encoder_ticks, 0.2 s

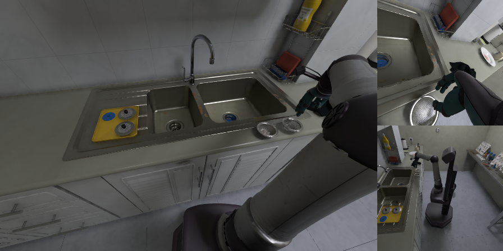R joints 45 18 9 81 -3 54 0, 490 -311 921, -14 10 -98, 80 -58 -18, 24, tips 15 27 124, 24 66 126, 6 67 125, -10 40 66, -21 39 59. Torso joints 450. Base. Head 2 48. Camera 20 155 1335, 67 2 -74, 4 -100 0
2556,2255,2150,2967,2014,2666,2053,24,15,27,124,24,66,126,6,67,125,-10,40,66,-21,39,59,450,0,0,2048,2071,2595

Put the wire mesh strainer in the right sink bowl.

2553,2259,2147,3021,2012,2608,2057,31,15,24,124,24,70,126,6,70,125,-10,40,66,-21,39,59,450,0,0,2048,2071,2595
